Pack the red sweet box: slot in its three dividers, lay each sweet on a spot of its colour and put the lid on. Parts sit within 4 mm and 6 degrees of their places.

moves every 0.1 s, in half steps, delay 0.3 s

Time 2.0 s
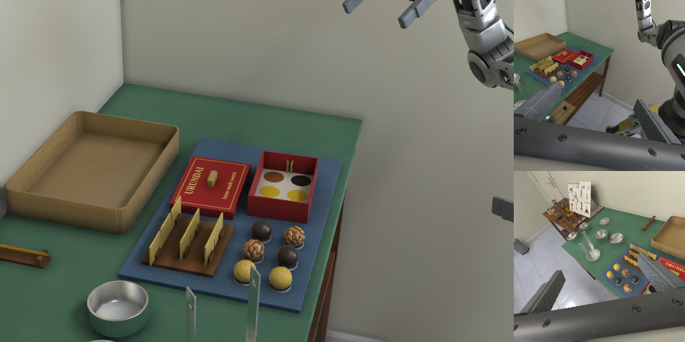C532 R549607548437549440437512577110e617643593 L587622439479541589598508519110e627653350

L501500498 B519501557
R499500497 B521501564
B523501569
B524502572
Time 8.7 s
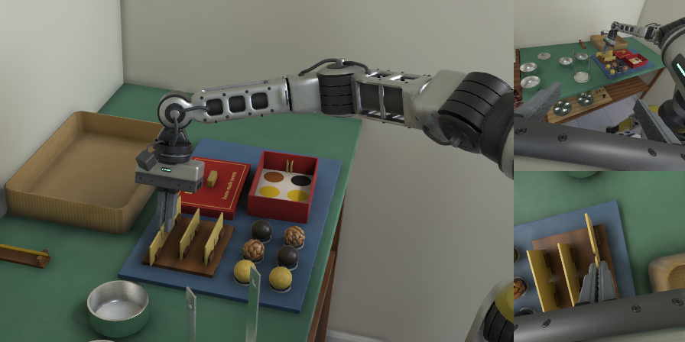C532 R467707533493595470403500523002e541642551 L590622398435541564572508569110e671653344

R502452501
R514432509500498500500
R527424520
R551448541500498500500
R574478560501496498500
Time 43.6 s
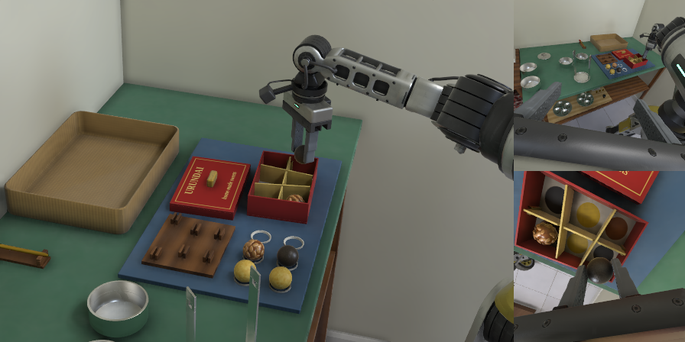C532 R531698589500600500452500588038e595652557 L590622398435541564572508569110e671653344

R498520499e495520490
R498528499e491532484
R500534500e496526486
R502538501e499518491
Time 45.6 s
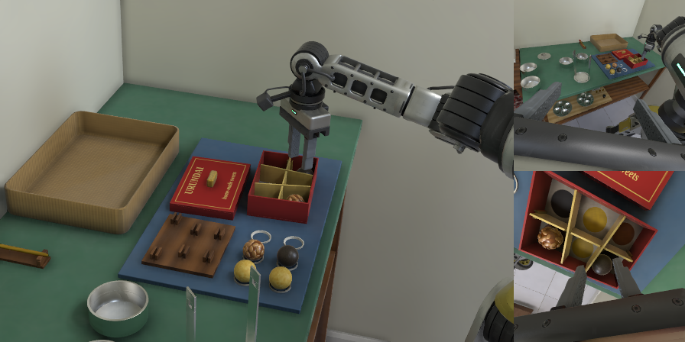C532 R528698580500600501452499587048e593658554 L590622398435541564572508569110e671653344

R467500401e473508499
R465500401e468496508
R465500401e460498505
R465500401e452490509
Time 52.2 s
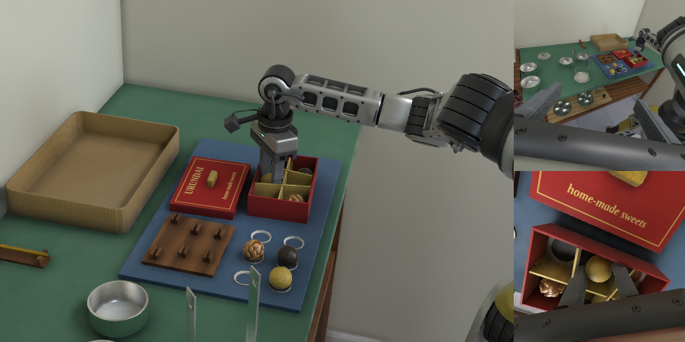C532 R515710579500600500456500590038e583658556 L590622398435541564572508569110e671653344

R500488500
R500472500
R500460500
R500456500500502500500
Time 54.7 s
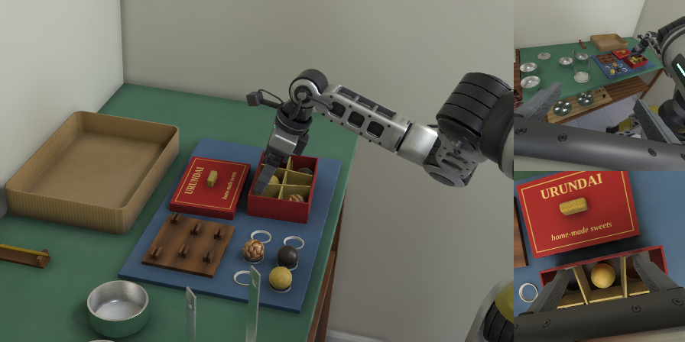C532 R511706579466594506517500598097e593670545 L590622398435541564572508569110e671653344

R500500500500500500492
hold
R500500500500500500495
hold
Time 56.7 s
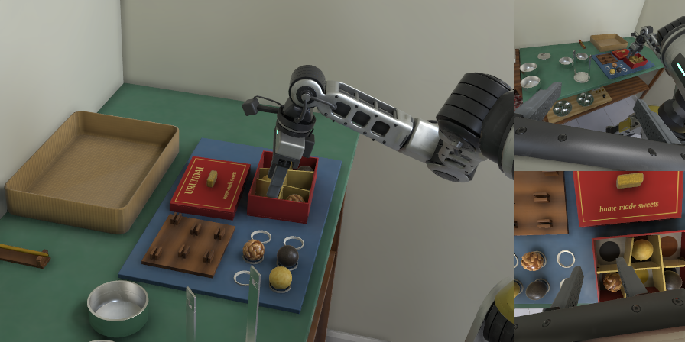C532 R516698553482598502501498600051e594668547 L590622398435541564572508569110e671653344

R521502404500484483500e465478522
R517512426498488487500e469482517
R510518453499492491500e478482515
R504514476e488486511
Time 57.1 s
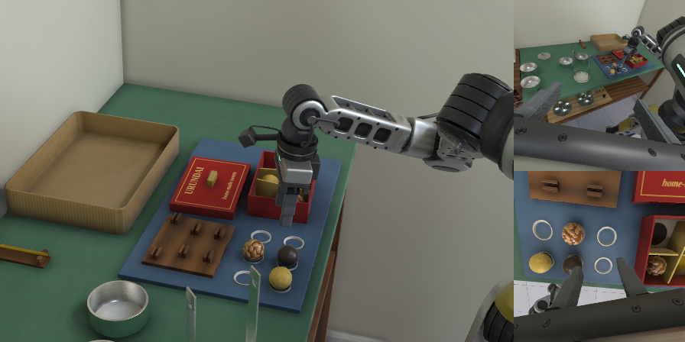C532 R520698531494600501487498599051e588664551 L590622398435541564572508569110e671653344

hold
hold
hold
hold
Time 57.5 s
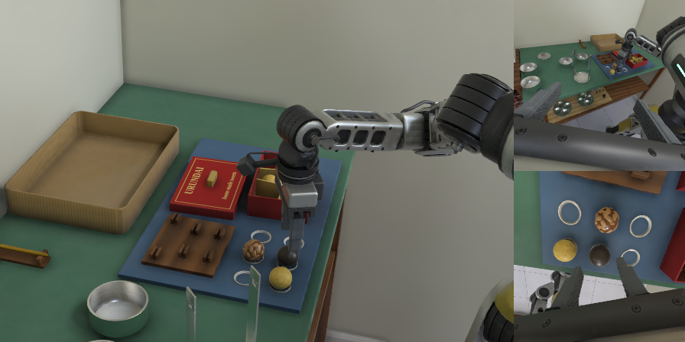C532 R522701522500600501482499598051e585661554 L590622398435541564572508569110e671653344

R501518503
R501536504498500499500
R501542504
R499538502
R500526500
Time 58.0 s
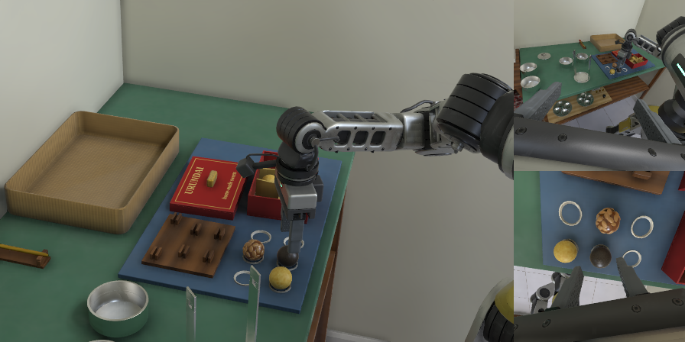C532 R522704522500600500483500598051e586662553 L590622398435541564572508569110e671653344

R500512500
R500504500
hold
hold
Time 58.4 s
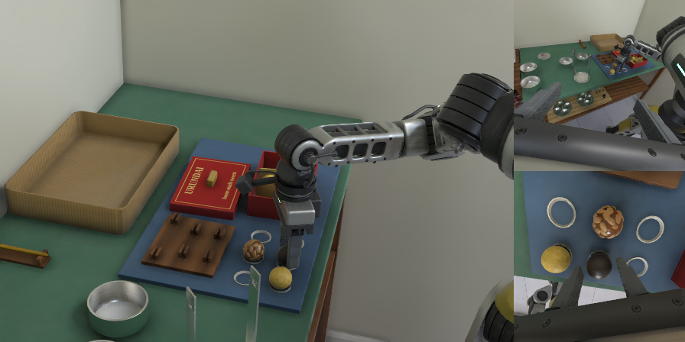C532 R522711523500600500483500598051e588663552 L590622398435541564572508569110e671653344

R500500500500500500484
hold
hold
hold
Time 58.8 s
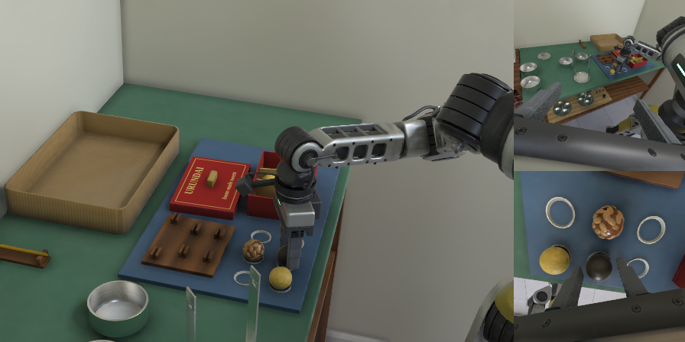C532 R522711523500600500483500598046e588663552 L590622398435541564572508569110e671653344

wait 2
R500484500
R500468500
R500456500
R499450504
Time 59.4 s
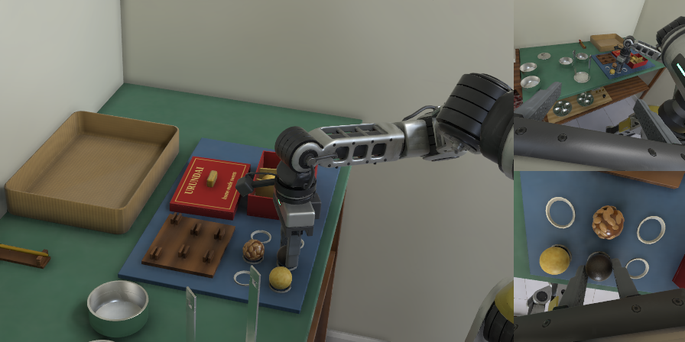C532 R522710523500600500483500598038e588662553 L590622398435541564572508569110e671653344

R495448521500492500500
R489452545500482500500
R484474571500480500500
R478494588500480500500
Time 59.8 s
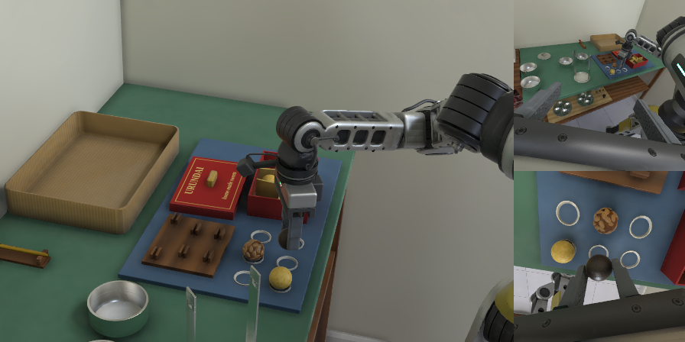C532 R522699525500600500480500598038e586660554 L590622398435541564572508569110e671653344

R476502593502480501500
R475504595502480501500
R477504596502480501500
R478504592502480501500e486496504
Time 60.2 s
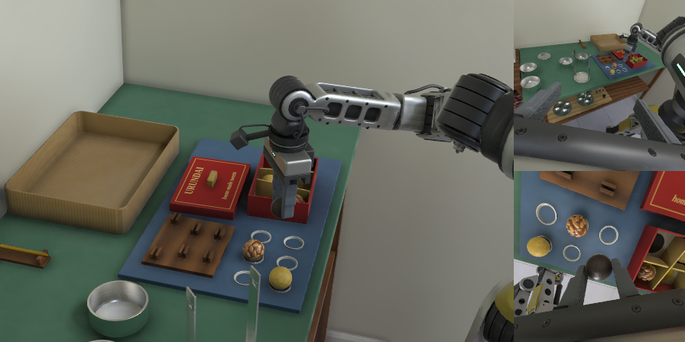C532 R517696543500600500465501594038e587654557 L590622398435541564572508569110e671653344

R483508573500484500500e483514494
R487512549500490500500e487510495
R493508525
hold
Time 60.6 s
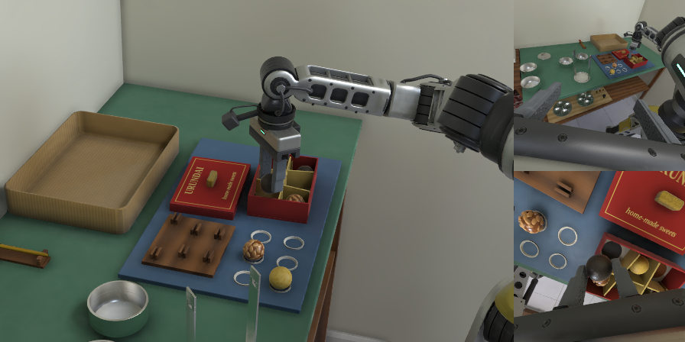C532 R513697562500600499452501588038e584653558 L590622398435541564572508569110e671653344

R500500500502500501500
hold
hold
R500510500500502500500
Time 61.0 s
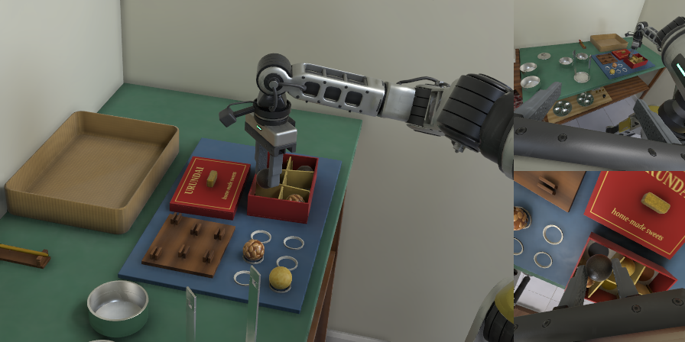C532 R512698565500600500450500587038e583653558 L590622398435541564572508569110e671653344

R500522500
R500530500500502500500
R502534501
R500536500
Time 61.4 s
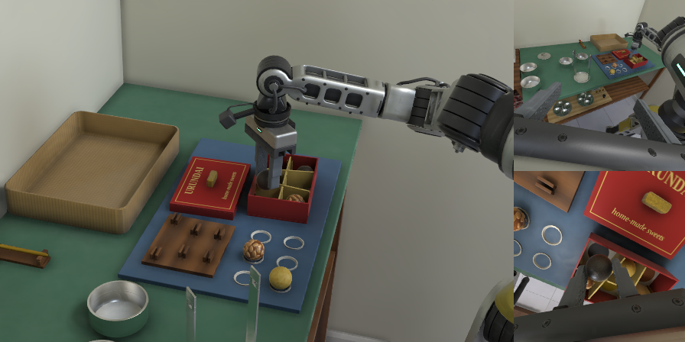C532 R512700565500600500451500587038e584654558 L590622398435541564572508569110e671653344

R500536500
R500526500
R500514500500500500503
hold
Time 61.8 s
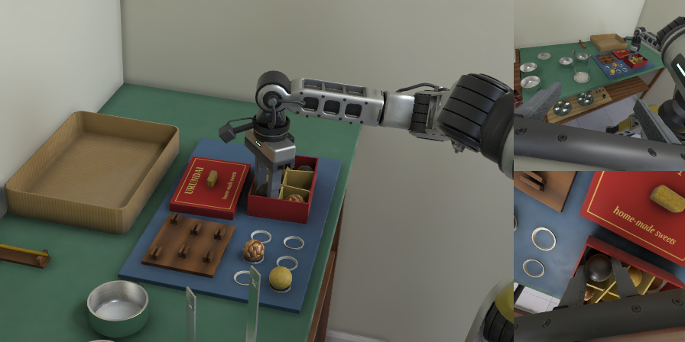C532 R512708565500600500452500588038e584656557 L590622398435541564572508569110e671653344

hold
hold
hold
hold
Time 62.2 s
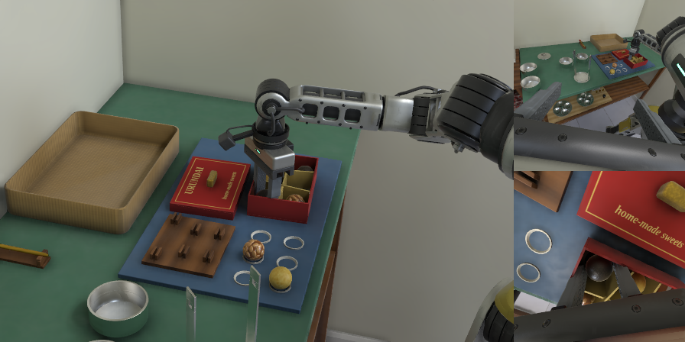C532 R512710565500600500452500588041e584656557 L590622398435541564572508569110e671653344

R500488500
R500474500
R501460498
R499454496500502500500
R497460484500514500500e494502500
R495468466500526500508
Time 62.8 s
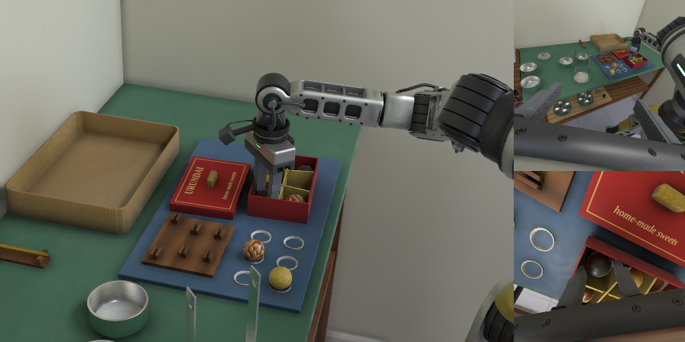C532 R513705565500600500452500588041e584655558 L590622398435541564572508569110e671653344

R493482447500532500500
R491496433500534500500
R491502429500534500500
R489502428500532500500
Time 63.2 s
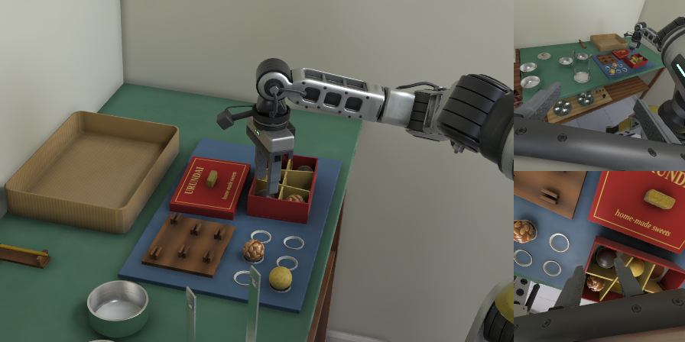C532 R511698558500600500467500594049e582656557 L590622398435541564572508569110e671653344

R491500429498532499500
R491500429498532499500e475502498
R491502429500534500500e473488505
R491504433500532500500e471484505
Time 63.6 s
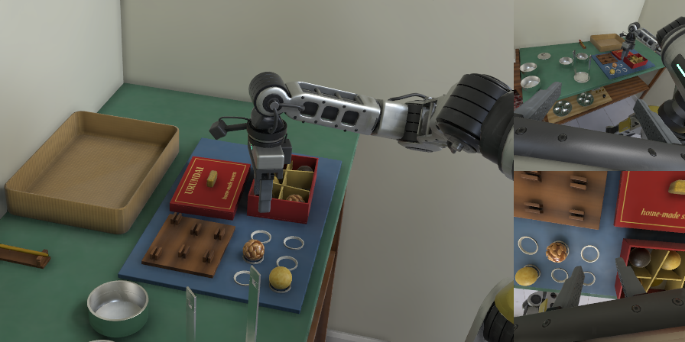C532 R509698542500600500492500600049e578661554 L590622398435541564572508569110e671653344

R493512447498524499500e477494500
R495518465498516499500e487504495
R498514482500510500500
hold
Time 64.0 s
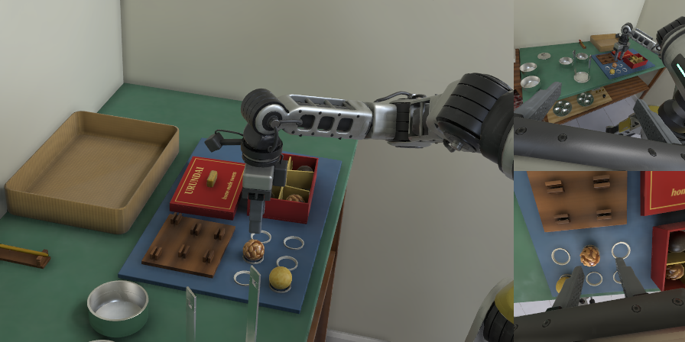C532 R507699528500600500514500599049e572659555 L590622398435541564572508569110e671653344

hold
hold
hold
hold
hold
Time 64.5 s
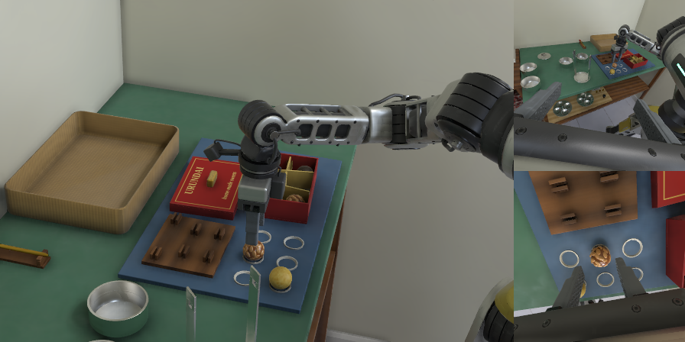C532 R507701526500600500518500598049e572659554 L590622398435541564572508569110e671653344

hold
R501520503
R501538504
R501542503
R500536500
R500524500
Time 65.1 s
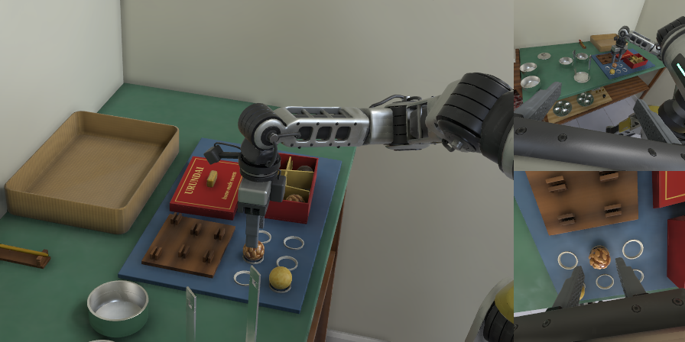C532 R507705526500600500518500598049e573660554 L590622398435541564572508569110e671653344

R500512500
hold
R500502500
R500500500500500500487
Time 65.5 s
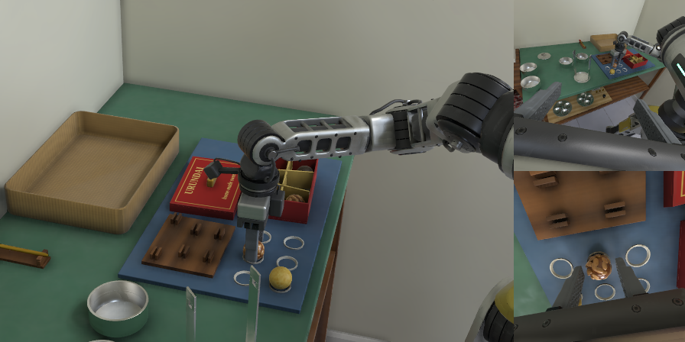C532 R507711526500600500518500598049e573661553 L590622398435541564572508569110e671653344

R500500500
hold
hold
hold
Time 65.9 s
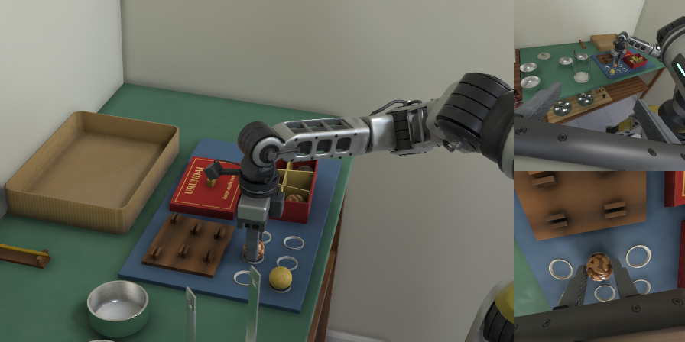C532 R507711526500600500518500598037e574661553 L590622398435541564572508569110e671653344

hold
R500484500
R500468500
R500456500
R501448503
R503446522500512500500
R505452546498524499500
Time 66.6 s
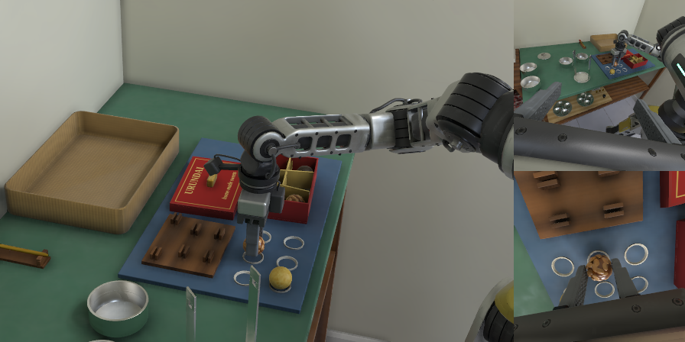C532 R507707526500600500518500598037e573660554 L590622398435541564572508569110e671653344

R511474572498526499500
R513494589500526500500
R514502598502528501500
R514502600502528501500
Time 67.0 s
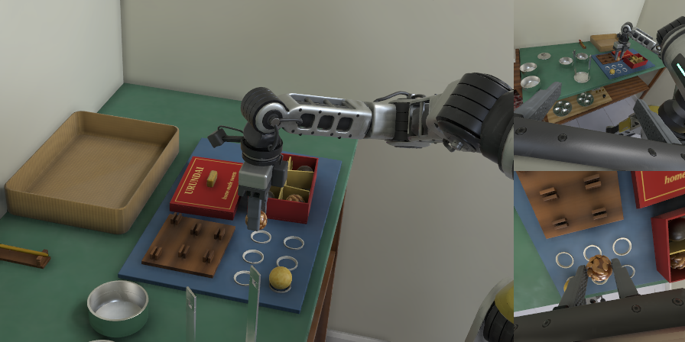C532 R508696534500600499530501596037e576659555 L590622398435541564572508569110e671653344

R514502600500526500500
R514504598500526500500
R513502598502526501500
R514502598502526501500
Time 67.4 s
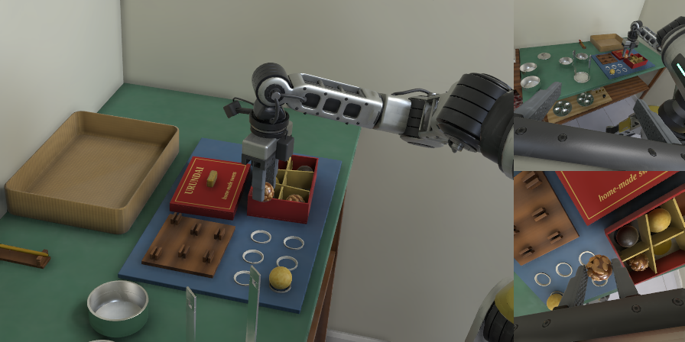C532 R511696555500600499549501587037e582657556 L590622398435541564572508569110e671653344

R514502598502526501500
R512502593502526501500
R510506575501520498500
R506510551501514498500
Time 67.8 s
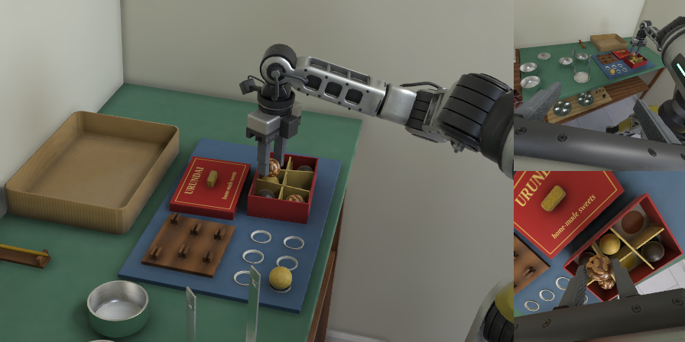C532 R515696577500600499566501575037e583654558 L590622398435541564572508569110e671653344

R502508526
R501502509502502501500
R500500500
Re499508496
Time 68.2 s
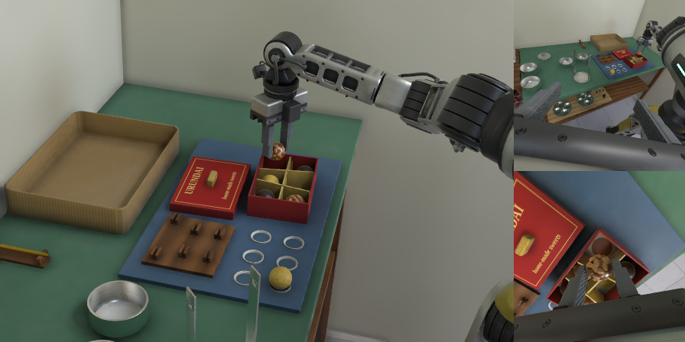C532 R517698592500600499575500566037e581652559 L590622398435541564572508569110e671653344

hold
hold
R499510497
R497520497
